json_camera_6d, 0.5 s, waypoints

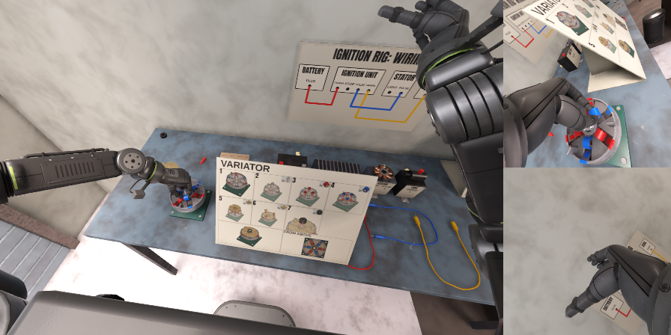R 239 -249 307, -51 -77 39, 86 -43 29, 81, tips 13 -10 103, 18 89 104, 3 90 105, -11 90 102, -24 88 86. L -214 88 647, 4 69 72, -93 28 -22, 5, tips 13 -26 104, 13 -48 106, 6 -38 53, -9 -36 47, -18 -35 43. Base. Camera 673, 0 -62 -78
{"right": {"position": [0.239, -0.249, 0.307], "rotation": [0.056, -0.480, -0.875, 0.857, -0.427, 0.289], "gripper": 0.081, "thumb": [0.013, -0.010, 0.103], "index": [0.018, 0.089, 0.104], "middle": [0.003, 0.090, 0.105], "ring": [-0.011, 0.090, 0.102], "little": [-0.024, 0.088, 0.086]}, "left": {"position": [-0.214, 0.088, 0.647], "rotation": [0.359, 0.666, -0.654, -0.933, 0.285, -0.222], "gripper": 0.005, "thumb": [0.013, -0.026, 0.104], "index": [0.013, -0.048, 0.106], "middle": [0.006, -0.038, 0.053], "ring": [-0.009, -0.036, 0.047], "little": [-0.018, -0.035, 0.043]}, "base": [0.000, 0.000, 0.000]}

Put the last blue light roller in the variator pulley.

{"right": {"position": [0.239, -0.249, 0.307], "rotation": [0.056, -0.479, -0.876, 0.857, -0.428, 0.289], "gripper": 0.081, "thumb": [0.013, -0.010, 0.103], "index": [0.018, 0.089, 0.104], "middle": [0.003, 0.090, 0.105], "ring": [-0.011, 0.090, 0.102], "little": [-0.024, 0.088, 0.086]}, "left": {"position": [-0.211, 0.097, 0.661], "rotation": [0.380, 0.658, -0.651, -0.925, 0.270, -0.267], "gripper": 0.000, "thumb": [0.014, -0.038, 0.101], "index": [0.015, -0.036, 0.101], "middle": [0.006, -0.037, 0.053], "ring": [-0.009, -0.036, 0.047], "little": [-0.018, -0.035, 0.043]}, "base": [0.000, 0.000, -0.001]}
